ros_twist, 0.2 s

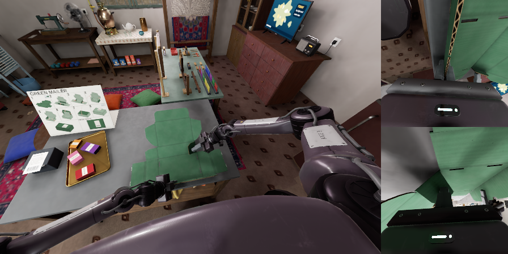R 477 -129 832, 6 74 -67, -100 8 1, 0. L 321 20 814, 28 -51 -81, 93 -6 36, 3. Base. Head -15 52. Camera 122 -6 1522, 60 -17 -78, -26 -97 1

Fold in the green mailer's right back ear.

right_twist: {linear: {x: -0.154, y: -0.169, z: 0.017}, angular: {x: 0.00, y: 0.00, z: 0.00}}
right_gripper: {position: 0.000}
left_twist: {linear: {x: -0.002, y: -0.002, z: 0.001}, angular: {x: 0.00, y: 0.00, z: 0.00}}
left_gripper: {position: 0.000}
cmd_vel: {linear: {x: 0.000, y: 0.000}, angular: {z: 0.00}}
head: {pan: 0.00, tilt: 0.00}
